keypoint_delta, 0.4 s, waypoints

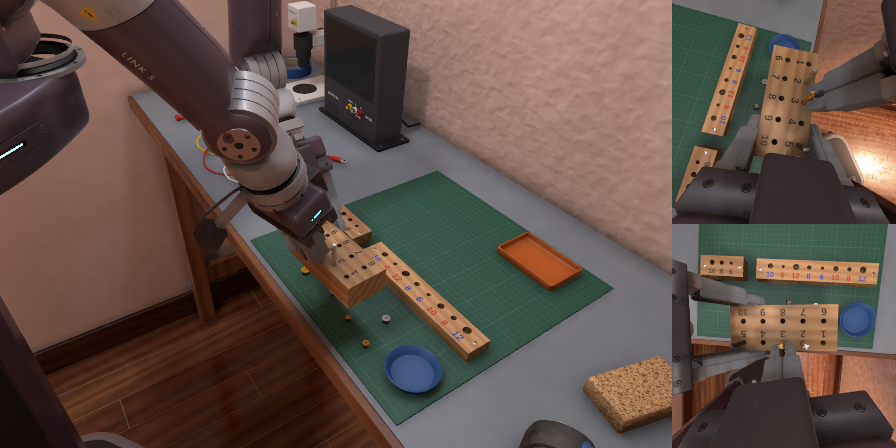R -26 410 476, 25 93 27, 73 0 -69, 5. L -25 430 533, 35 81 -47, -80 0 -59, 59. Camera 549, 0 61 79, 100 -1 0

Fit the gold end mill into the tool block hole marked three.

R500501500493500507508500493 L500500501508499504492499492
